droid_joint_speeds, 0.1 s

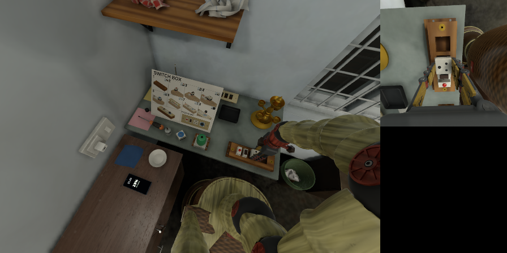R joints 15 -19 47 120 0 31 -100, 342 -83 89, 0 0 -100, -100 8 0, 42. Torso joints 210. Base. Camera 35 207 852, 44 12 -89, 26 -97 0

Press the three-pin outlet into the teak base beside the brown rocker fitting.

[0.00, 0.04, 0.04, -0.01, 0.00, -0.06, 0.00, 0.75, 0.000, 0.000, 0.000, 0.00]
